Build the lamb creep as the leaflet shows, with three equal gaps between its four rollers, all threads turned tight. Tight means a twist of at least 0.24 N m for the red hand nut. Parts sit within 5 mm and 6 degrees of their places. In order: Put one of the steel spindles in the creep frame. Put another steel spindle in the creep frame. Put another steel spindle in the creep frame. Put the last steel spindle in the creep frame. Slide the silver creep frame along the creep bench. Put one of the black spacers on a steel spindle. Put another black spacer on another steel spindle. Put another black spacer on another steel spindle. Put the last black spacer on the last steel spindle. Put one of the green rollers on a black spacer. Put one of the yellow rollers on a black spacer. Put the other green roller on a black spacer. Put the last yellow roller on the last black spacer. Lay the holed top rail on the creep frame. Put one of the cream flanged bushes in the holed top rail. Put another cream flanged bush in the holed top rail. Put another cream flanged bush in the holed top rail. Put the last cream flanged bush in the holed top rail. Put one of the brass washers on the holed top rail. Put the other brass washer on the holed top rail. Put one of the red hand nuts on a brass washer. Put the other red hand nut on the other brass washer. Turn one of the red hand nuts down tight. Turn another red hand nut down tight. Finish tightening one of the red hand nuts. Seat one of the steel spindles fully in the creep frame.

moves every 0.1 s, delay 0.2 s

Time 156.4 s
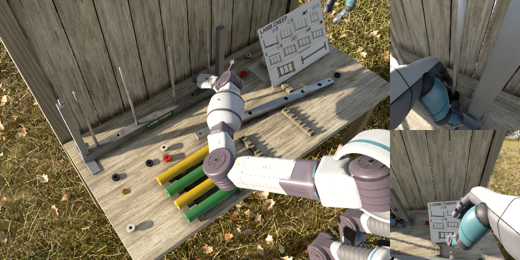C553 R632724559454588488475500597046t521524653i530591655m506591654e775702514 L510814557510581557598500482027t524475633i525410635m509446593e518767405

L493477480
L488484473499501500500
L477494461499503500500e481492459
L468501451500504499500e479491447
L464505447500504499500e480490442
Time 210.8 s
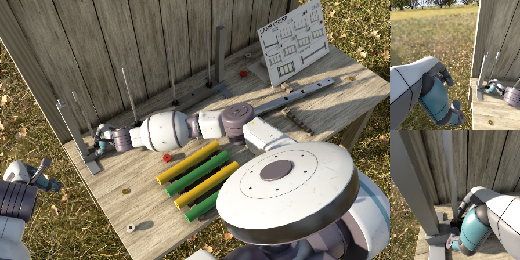C553 R386820470443582490482500598014t525534633i526581635m509554582e534750441 L391723376524588540586500449025t524473633i525410635m509446592e395706228

Lt501528519i502469518m498467552
Lt501534514i505467510m501437554
Lt499527504i504480502m502433533
Lt497513499i507494500
Lt497506499i505498500m501479500
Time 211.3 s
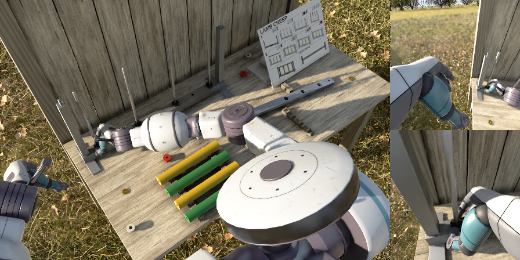C553 R386820470443582490482500598014t525534633i526581635m509554583e534750441 L391723376524588540586500449113t524510653i529372654m508382655e395706228

hold
hold
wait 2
L502502501
L505504502
L508507504
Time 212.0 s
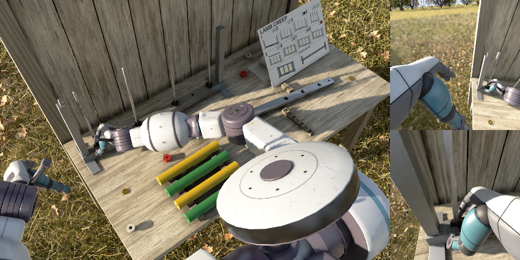C553 R386820470443582490482500598014t525534633i526581635m509554583e534750441 L392723376524588540586500449119t522513652i534372654m509370655e395706228

L512510505
L516513506e497498505
L518515506500499500500e497497505
L520515506e496495506
L522517506e497498508
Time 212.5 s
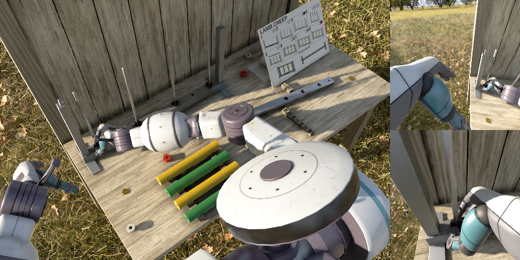C553 R386819470443582490482500598014t525534633i526581635m509554583e534749441 L398729379524588541586500450119t522513652i534372654m509370655e394706230

L522514505500500500500e496496507
L522515504e496495507
L521514503e497496506
L519513502e497497505
L517511501e497496504
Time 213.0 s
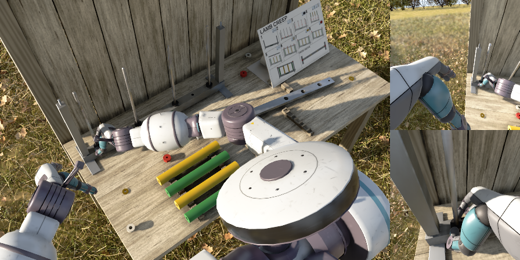C553 R386820470443582490482500598014t525534633i526581635m509554583e534750441 L408736381523588540587500450119t522513652i534372654m509370655e393704233

L514508500e499497504
L510506500e498498502
L506503500
R500501500
hold
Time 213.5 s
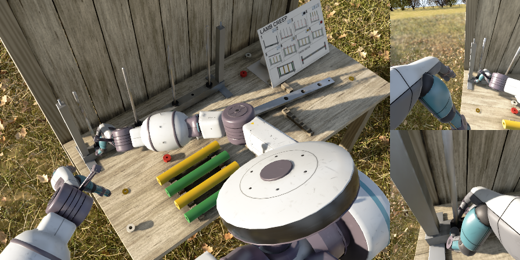C553 R386820470443582490482500598014t525534633i526581635m509554583e534750441 L416741381523588540587500450119t522513652i534372654m509370655e392703235

hold
hold
L500501500
hold
hold
hold
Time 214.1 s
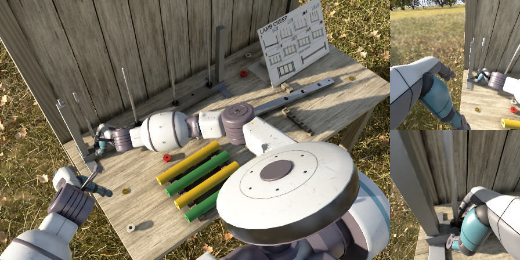C553 R386820470443582490482500598014t525534633i526581635m509554583e534750441 L416741381523588540587500450119t522513652i534372654m509370655e392703235

hold
Rt500501500i501498499
Rt500501500i500499500
Rt500499500i500501500
hold
Rt500499500i500501500
Rt500498500i500501500
Rt500495500i499504500
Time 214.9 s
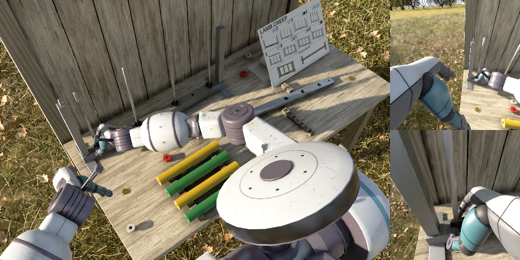C553 R386820470443582490482500598016t525533634i526583636m509554583e534750441 L416741381523588540587500450119t522513652i534372654m509370655e392703235

Rt500493500i499507499m500500504
Rt499496500m500500507
Rm500500507
Ri500501500m500500506
R500499500
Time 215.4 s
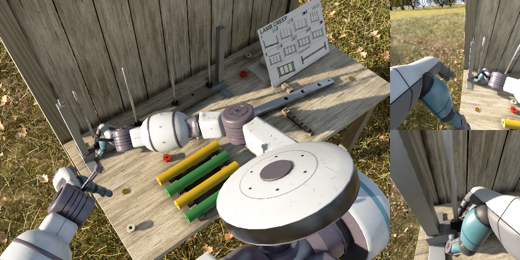C553 R386820470443582490482500598025t524526634i525589635m509554588e534750441 L416741381523588540587500450119t522513652i534372654m509370655e392703235

hold
Rm500500501
R502498500
R507491501
R511484503
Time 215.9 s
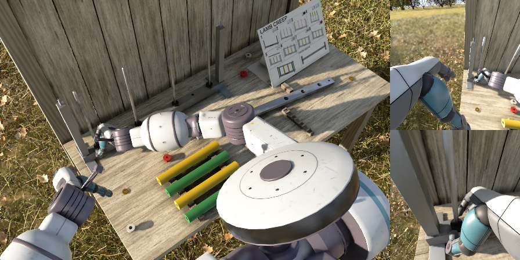C553 R386819470443582490482500598025t524526634i525590635m509554592e535750442 L416741381523588540587500450119t522513652i534372654m509370655e392703235

R515478503
R517477503e520486514
R515478502e517486513
R511483502e513490509
R508489501e510494506
